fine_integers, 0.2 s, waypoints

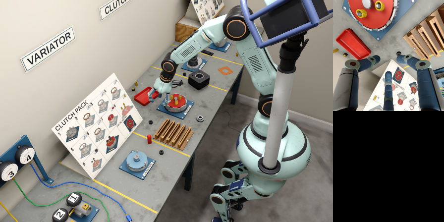R 495 76 130, 25 4 -97, -26 97 -2, 44, tips 0 -30 146, 26 15 146, -26 15 146. Base. Camera -38 999 1111, 33 -63 -71, -88 -47 0
49470,7645,13035,-3793,28644,173,4362,0,-2999,14634,2572,1500,14605,-2569,1485,14634,0,0,0

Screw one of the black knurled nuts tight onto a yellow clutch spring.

50805,11891,8991,-8071,29149,53,4410,0,-3083,14614,2604,1515,14597,-2589,1526,14625,-3,-14,0
